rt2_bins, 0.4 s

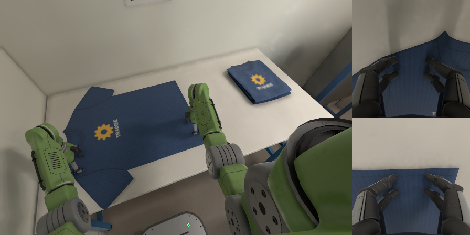R 532 -282 21, 0 0 -100, -100 0 0, 58, tips 18 -37 147, 18 37 146, -18 37 146, -18 -37 146. L 530 310 21, 0 0 -100, 100 0 0, 57, tips 18 37 147, 18 -37 147, -18 -37 147, -18 37 147. Base. Head -20 54. Camera 102 -25 789, 55 -20 -81, -34 -94 0

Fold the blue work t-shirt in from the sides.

0 128 128 126 128 128 128 137 128 128 128 128 128 128 128 128 128 128 128 128 127 128 126 128 128 128 138 128 128 128 128 128 128 128 128 128 128 128 128 128 128 128 128 128
